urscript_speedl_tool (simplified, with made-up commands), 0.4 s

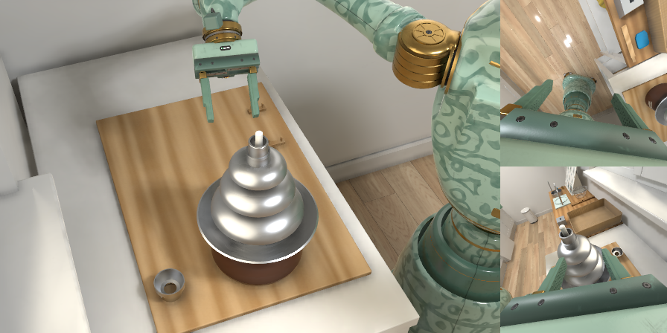R -27 735 802, 13 52 -84, -99 1 -15, 66. L 438 731 474, 0 100 0, -93 0 36, 110. Base. Camera 1045, 0 74 68, 100 0 0

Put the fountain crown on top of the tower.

right: speedl(in_tool([-0.006, -0.001, -0.008, -0.02, 0.00, 0.01]), a=5)
right: rq_move(101)
left: speedl(in_tool([0.000, 0.000, 0.000, 0.00, 0.00, 0.00]), a=5)
left: rq_move(0)
set_base([0.000, -0.003, 0.022])
